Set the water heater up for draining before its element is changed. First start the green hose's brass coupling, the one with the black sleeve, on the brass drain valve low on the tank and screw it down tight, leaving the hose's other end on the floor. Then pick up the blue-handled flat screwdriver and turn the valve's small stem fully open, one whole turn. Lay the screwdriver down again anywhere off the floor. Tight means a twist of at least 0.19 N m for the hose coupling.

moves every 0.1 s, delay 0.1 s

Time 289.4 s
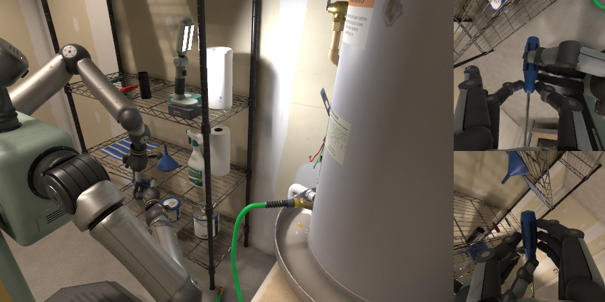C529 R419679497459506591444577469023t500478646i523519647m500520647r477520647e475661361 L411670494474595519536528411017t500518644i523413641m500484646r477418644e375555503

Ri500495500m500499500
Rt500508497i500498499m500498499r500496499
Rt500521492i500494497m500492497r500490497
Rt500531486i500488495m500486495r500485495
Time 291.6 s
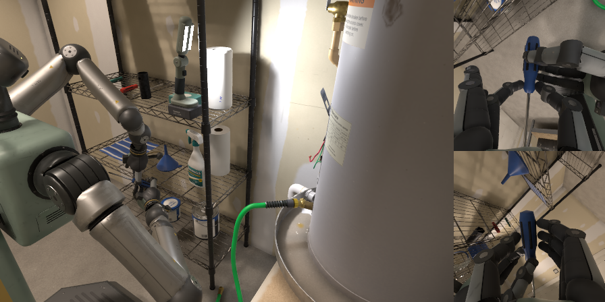C529 R419679497459506591444577469028t500476645i523521646m500522647r477523647e475661361 L411670494474595519536528411017t500518644i523413641m500484646r477418644e375555503

R500500502496492498500
R501500501497493499500i500501500
Ri500501500
hold
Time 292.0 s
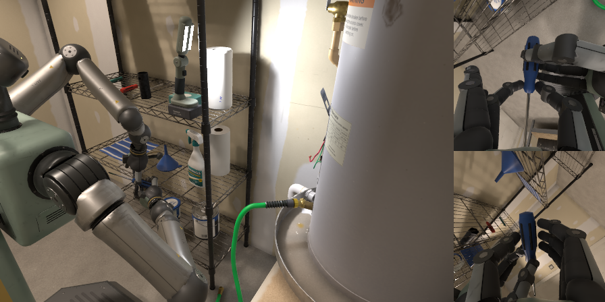C529 R419679497451510587448576462029t500475645i523522647m500523647r477523647e479658363 L411670495474595519536528411017t500518644i523413641m500484646r477418644e375555503

hold
R499499501499499499500t500501500i500499500m500498500r500498500
R499499502498498498500t500505500i500495500m500495500r500495500
Rm500495500r500495500
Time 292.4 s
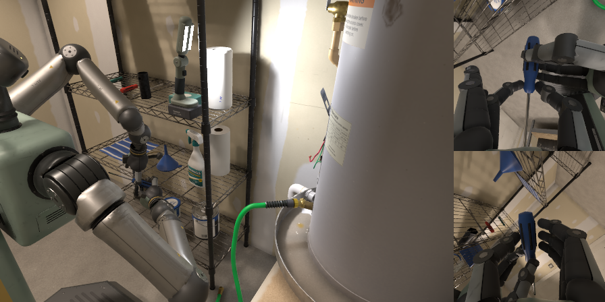C529 R419679497451511586448576461029t500475645i523522647m500523647r477523647e479658364 L411670494474595519536528411017t500518644i523413641m500484646r477418644e375555503

Rt500505500i500495500m500495500r500495500
Rt500499500i500495500m500495500r500498500
Rt500499500i500495500m500499500r500499500
Rt500507498i500498499m500497499r500496499
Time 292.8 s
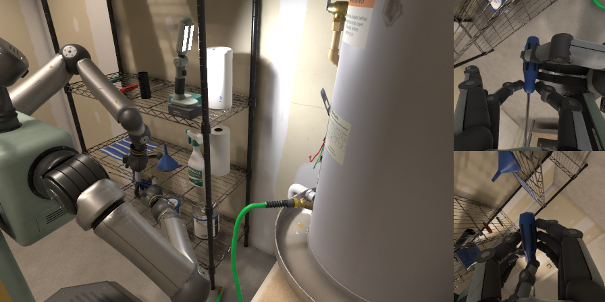C529 R419679497450512586450576459022t500478645i523518647m500518647r477519647e480658364 L411670494473595519536528411017t500518644i523413641m500484646r477418644e375555503

Rt500520492i500494497m500492496r500490496
Rt500530486i500488495m500486495r500484494
Rt500531484i500485494m500484494r500483493
Rm500484494
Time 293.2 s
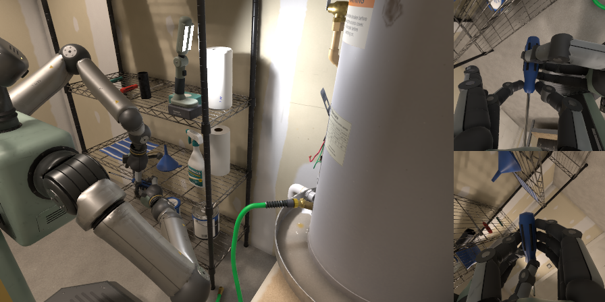C529 R419679497450512586450576459019t500480644i523516646m500517646r477517647e480658364 L411670494474595519536528411017t500518644i523413641m500484646r477418644e375555502

R499499499
Rt500529485i500484494
hold
Lt500478490m500534482
Lt500492497m500513495
Lt500501500i500499500m500500501
Lm500499500
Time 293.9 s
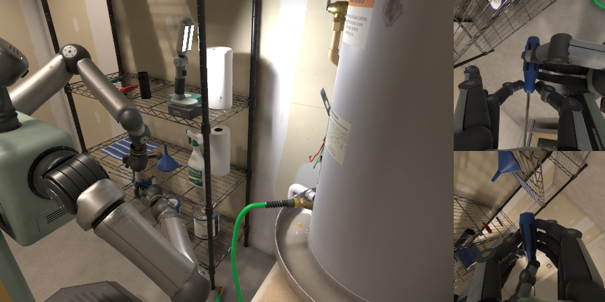C529 R419679497450513585450576459018t500481644i523516646m500517646r477517646e480657364 L411670494473595519535528411018t500519644i523413641m500484646r477418644e375554502

hold
Lt500500499m500499499
Lt500502500i500501501m500498500
Lt500507500i500495497m500492500r500493496
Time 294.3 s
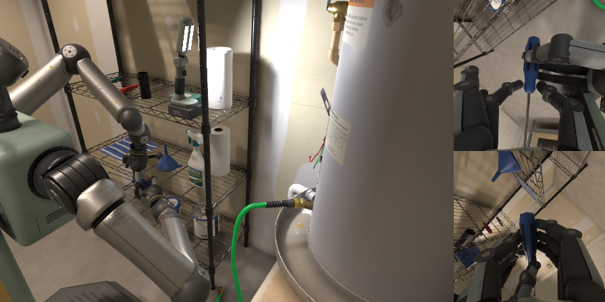C529 R419679497450513586450576459018t500481644i523516646m500517646r477517647e480658364 L411670494474595519536528411022t500522644i523412641m500482646r477418644e375554502

Lt500512500i500491493m500489500r500488493
R499499500 Lt500511500i500489492m500490500r500488492
Lt500506500r500490493
Li500494495r500492494
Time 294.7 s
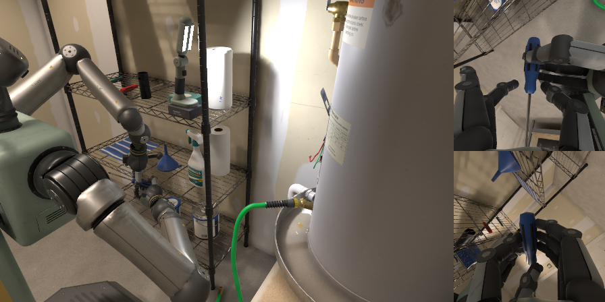C529 R419679497450512586450576459018t500481644i523517646m500517646r477517647e480658364 L411670494474595519536528411040t500531645i523407637m500473646r477409638e375554503

Li500496497r500492493
Li500496497
L500496499i500493494r500496496
L504480496i500496496
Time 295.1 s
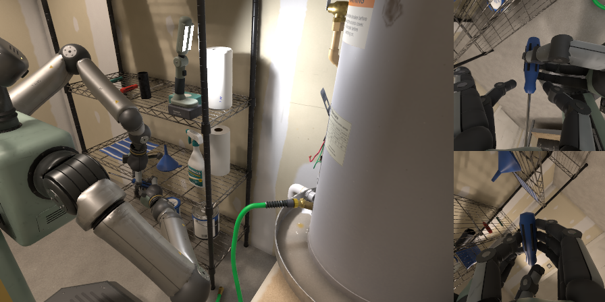C529 R419679497450512586450576459018t500481644i523517646m500517646r477517647e480658364 L411670494474595519536528411045t500533645i523402634m500470646r477401633e375554503

L506463493i500497497r500496496
L499454495i500499499
L488455500
L477459505
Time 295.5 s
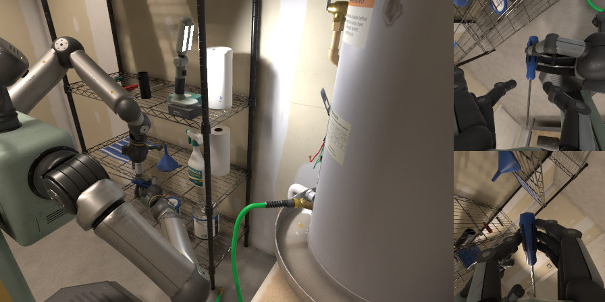C529 R419679497450512586450576460018t500481644i523517646m500517646r477517647e480658364 L412657493474595519536528411045t500533645i523398629m500470646r477402633e371547499

L471463509e465473499
L468464510r500496496e461468490
L468465509e461471488
L468464508
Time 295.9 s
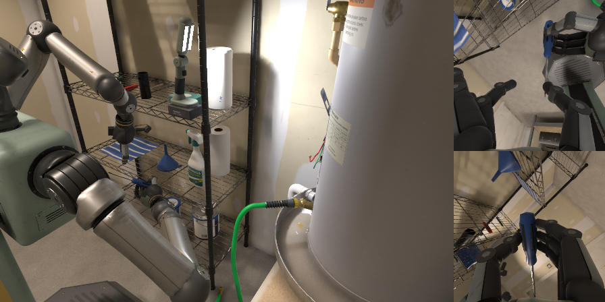C529 R419679498450512586450576459018t500481644i523517646m500517646r477517647e480657364 L401640496474595518536527411045t500533645i523397629m500470646r477402633e355534498

L471467508
L481480505r500496496
Rt500528486i500483493m500483493r500483493 L492493502
L499499500
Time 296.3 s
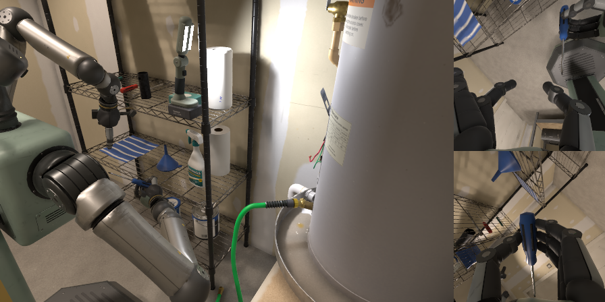C529 R419679497450512586450576459018t500481644i523517646m500517646r477517647e480657364 L390628499474595518536527411045t500533645i523397629m500470646r477402634e339527496

hold
hold
R500498500499501501500 Lr500496496
R504496501498504502500
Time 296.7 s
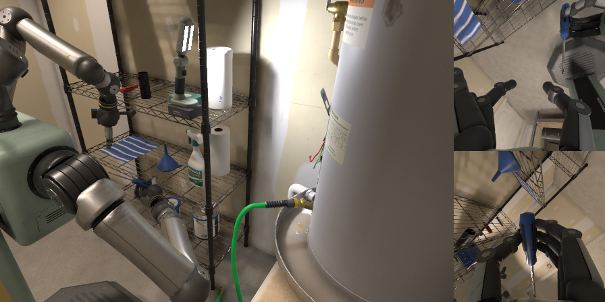C529 R419679497450512586450576459018t500481644i523517646m500517646r477517647e480657364 L390627499474595518536527411045t500533645i523397629m500470646r477403634e339527496

R510494503496508505500
R516492503493513509500
R522490503491517513500e493503489 Lr500496497
R527489501490519517500e492504488
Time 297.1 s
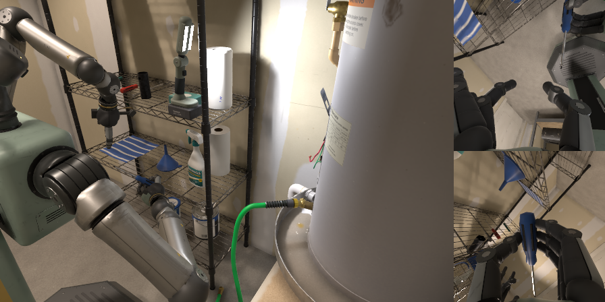C529 R423677499459514590439569461018t500481644i523517646m500517646r477517647e479657362 L390627499474595518536527411045t500533645i523397629m500470646r477403634e340527495

R530490499489521522500e492503487
R531491497489521525500e493501488 Lr500496496
R532493495491522528500
R532495492493522531500 Lr500496497
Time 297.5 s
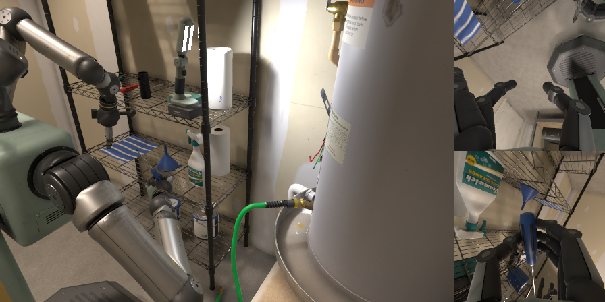C529 R437673498482520596412540475018t500481644i523517646m500517646r477517647e476658357 L390627499474595518536527411045t500533645i523397629m500470646r477400632e339527495

R533495490495522534500 Lr500497498
R533496487498522535500 Lr500496496
R535497484501524537500 Lr500499499
R538499480505526537500e481502478 Lr500498498
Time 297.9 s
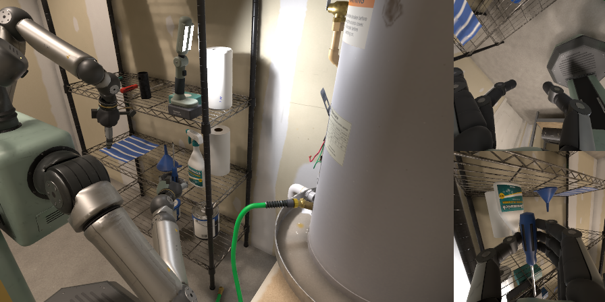C529 R452671494503524597401491505018t500481644i523517646m500517646r477517647e473657350 L390627499474595518536527411045t500533645i523397629m500470646r477398630e339527495

R540500476508526535500e477503477
R540501472510525531500
R537501470511523525500
R533502471510521519500
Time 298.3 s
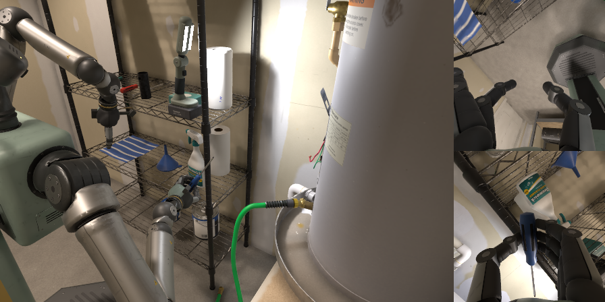C529 R470672483527521594427441535018t500481644i523517646m500517646r477517647e465657340 L390627499474595518536527411045t500533645i523397629m500470646r477399631e340527496

R528502472509519514500t500527487
R523502475507516510500e481504489
R517501480505512506500e488502493
R510500488503507503500
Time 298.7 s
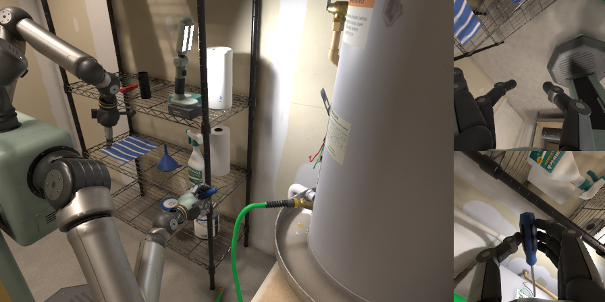C529 R483673471548518586454422542018t500481644i523517646m500517646r477517647e456657333 L390627499474595518536527411045t500533645i523397629m500470646r477399631e340527496

hold
R499499499500501500500
hold
R499499500
